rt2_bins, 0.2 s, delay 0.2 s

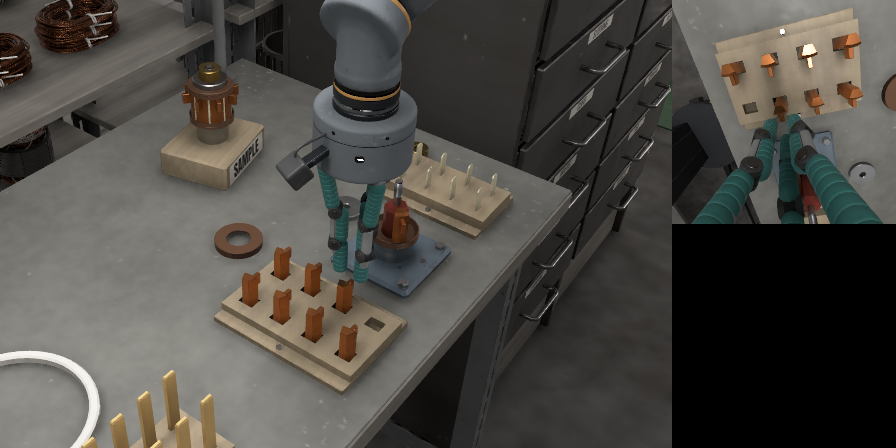R 562 210 70, -1 0 -100, 91 41 0, 16. Camera 247 849 689, 37 -69 -62, -86 -50 4

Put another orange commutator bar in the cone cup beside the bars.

0 128 127 123 128 127 128 224
